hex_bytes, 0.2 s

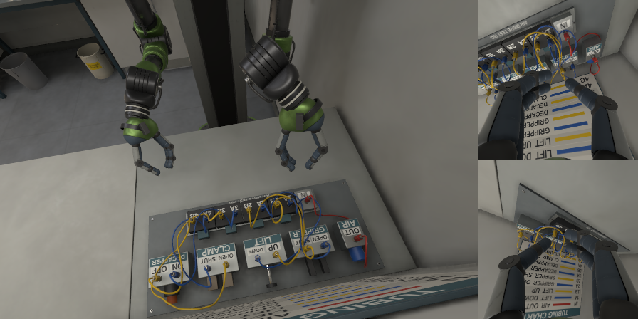R -251 562 293, 35 72 -60, 67 26 70, 21, tips 0 -20 146, 12 18 147, -12 19 147. L 119 473 248, 8 86 -50, 96 -20 -19, 21, tips 0 20 146, 12 -18 146, -12 -19 147. Base. Camera 707, -4 87 48, 100 5 0

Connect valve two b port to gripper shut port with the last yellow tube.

800800800800800800D5280080080080080080080080080081C7F67F4800800800D4B800800800800800800800800800800800800
